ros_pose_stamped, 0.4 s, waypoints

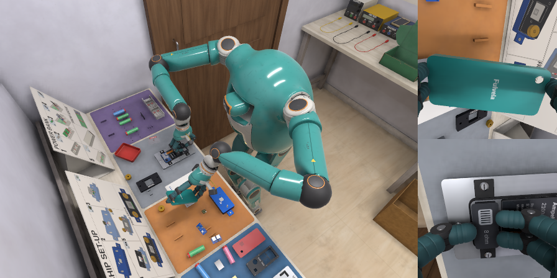R 388 -64 16, 6 0 -100, 100 7 6, 18, tips 0 -19 128, 12 16 131, -12 16 131. L 516 217 129, 61 -4 -79, 79 8 61, 120, tips 0 69 145, 12 -66 147, -12 -68 147. Base. Camera 661 646 1008, -32 -55 -78, -86 51 0
right_pose: {position: {x: 0.3875, y: -0.0637, z: 0.0164}, orientation: {x: 0.681, y: 0.732, z: 0.019, w: 0.023}}
right_gripper: {position: 0.0176}
right_thumb: {thumb_x: 0.0000, thumb_y: -0.0188, thumb_z: 0.1285}
right_index: {index_x: 0.0115, index_y: 0.0157, index_z: 0.1306}
right_middle: {middle_x: -0.0115, middle_y: 0.0160, middle_z: 0.1306}
left_pose: {position: {x: 0.5160, y: 0.2167, z: 0.1290}, orientation: {x: 0.644, y: 0.692, z: 0.207, w: 0.251}}
left_gripper: {position: 0.1196}
left_thumb: {thumb_x: 0.0000, thumb_y: 0.0694, thumb_z: 0.1453}
left_index: {index_x: 0.0115, index_y: -0.0664, index_z: 0.1474}
left_middle: {middle_x: -0.0115, middle_y: -0.0684, middle_z: 0.1470}
base: {forward: 0.0000, left: 0.0000, turn_left: 0.000}

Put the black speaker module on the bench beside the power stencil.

right_pose: {position: {x: 0.3869, y: -0.0647, z: 0.0261}, orientation: {x: 0.681, y: 0.732, z: 0.017, w: 0.022}}
right_gripper: {position: 0.0026}
right_thumb: {thumb_x: 0.0000, thumb_y: -0.0167, thumb_z: 0.1281}
right_index: {index_x: 0.0115, index_y: 0.0123, index_z: 0.1288}
right_middle: {middle_x: -0.0115, middle_y: 0.0110, middle_z: 0.1282}
left_pose: {position: {x: 0.5161, y: 0.2164, z: 0.1294}, orientation: {x: 0.644, y: 0.694, z: 0.202, w: 0.250}}
left_gripper: {position: 0.1045}
left_thumb: {thumb_x: 0.0000, thumb_y: 0.0565, thumb_z: 0.1482}
left_index: {index_x: 0.0115, index_y: -0.0571, index_z: 0.1489}
left_middle: {middle_x: -0.0115, middle_y: -0.0591, middle_z: 0.1496}
base: {forward: 0.0001, left: 0.0001, turn_left: 0.000}
